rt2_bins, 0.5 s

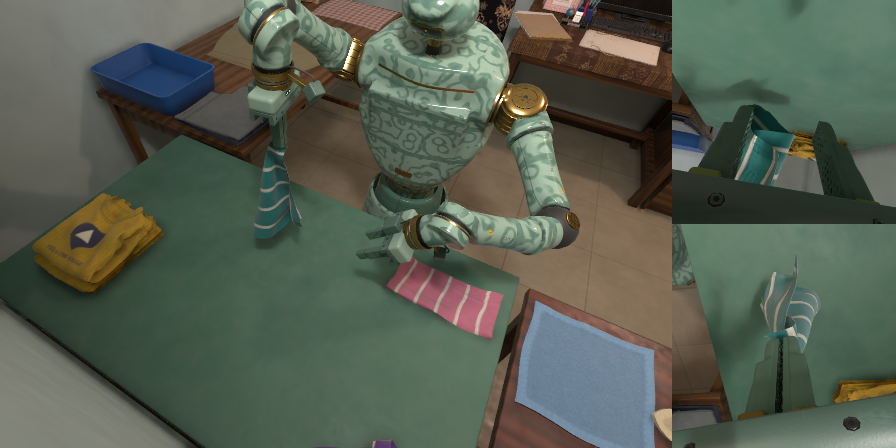R 594 -147 1101, 0 -1 -100, 99 16 0, 2. L 587 62 896, 7 -72 -69, 100 9 0, 50. Base. Camera 1053 218 1541, -57 -29 -77, -49 87 3

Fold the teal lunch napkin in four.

0 128 128 126 128 128 138 242 128 125 128 121 128 128 139 128 128 128
